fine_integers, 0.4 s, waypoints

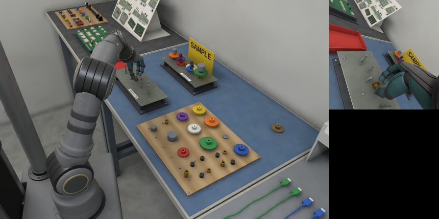R 317 438 68, 0 0 -100, 78 63 0, 19, tips 12 23 105, 20 55 106, 5 55 106. Base. Camera 180 -505 669, 20 74 -64, 97 -25 1
31662,43821,6783,13555,28319,-39,1900,1248,2342,10517,2018,5521,10579,534,5482,10558,0,0,0

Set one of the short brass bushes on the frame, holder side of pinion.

36707,33350,12058,12922,28599,-94,1851,1250,2387,10421,1990,5578,10581,531,5549,10557,0,-14,0
